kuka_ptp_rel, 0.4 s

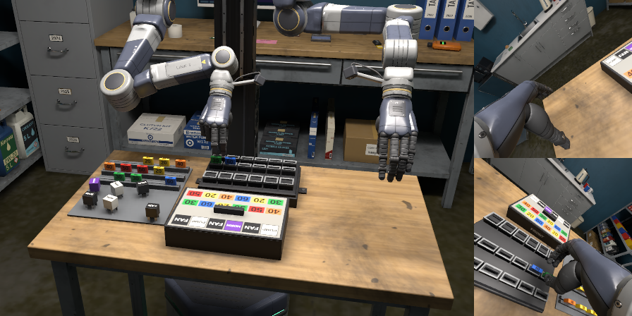R joints 2 55 -86 108 17 -107 90, 378 60 984, 2 1 -100, 100 -2 2, 21, tips 16 29 123, 24 65 125, 6 65 125, -10 42 58, -22 41 53. L joints 76 91 -91 79 88 -52 5, 547 456 1071, 0 -1 -100, -100 -1 0, 96, tips 15 12 123, 21 -106 124, 4 -106 125, -13 -107 122, -28 -104 102. Torso joints 663. Base. Camera 1526 317 1566, -87 -16 -46, -19 98 0

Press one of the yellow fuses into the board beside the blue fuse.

R: PTP_REL {A1 22.99, A2 0.01, A3 -7.04, A4 11.28, A5 1.42, A6 5.46, A7 -9.03}
R: GRIP(33.2)
R: SET_ring({ring_x 0.1, ring_y -0.5, ring_z 4.4})
R: SET_little({little_x 0.2, little_y -0.4, little_z 3.7})
L: PTP_REL {A1 0.13, A2 -0.29, A3 -0.11, A4 -0.12, A5 -0.01, A6 0.20, A7 -0.30}
SET_torso({t1 1.8})
